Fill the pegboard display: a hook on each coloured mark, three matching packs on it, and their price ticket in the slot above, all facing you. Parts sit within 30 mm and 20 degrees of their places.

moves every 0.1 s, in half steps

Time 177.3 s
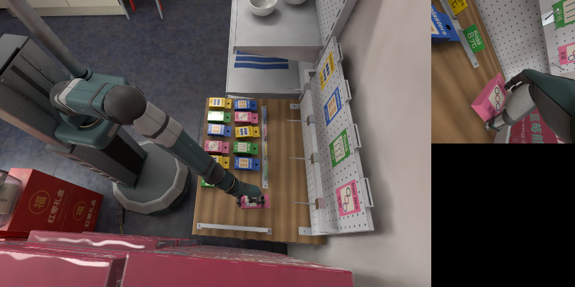C565 R518725285515588455599484501053t515499625i515590626m506544568e436611328

R516448488493514446500
R517456486495514442500m500500497
R517456486495512439500
R517456486495508439500
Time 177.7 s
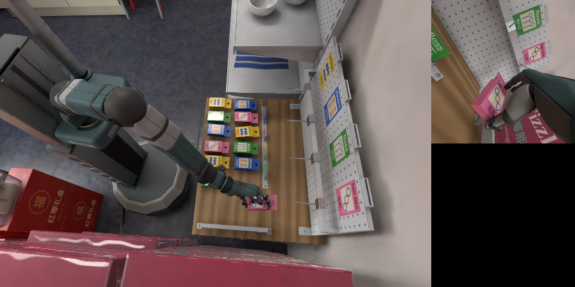C565 R523716283541577451587450495053t515499625i515590626m506544566e436612327

R516458488495506439500
R519460488495504439500
R520462486496502438500
R522462485496498438500
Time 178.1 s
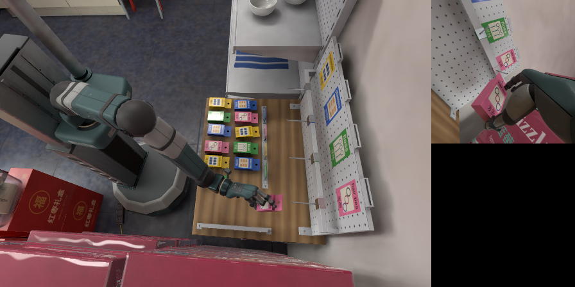C565 R527706280567552447558419494053t515499625i515590626m506544565e438621324

R523464487495496439500
R533476488493494443500
R538488491494492450500
R536498494496492463500
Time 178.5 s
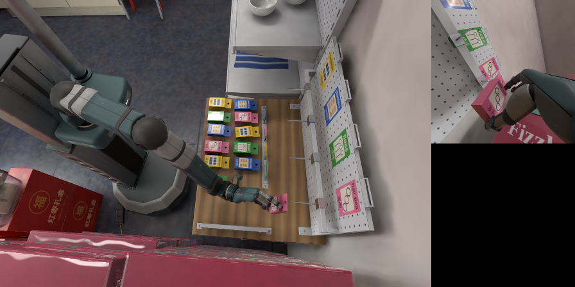C565 R535699278585518450520402499053t515499625i515590626m506544565e441640323

R524498497497494473500
R513500499
hold
hold
hold
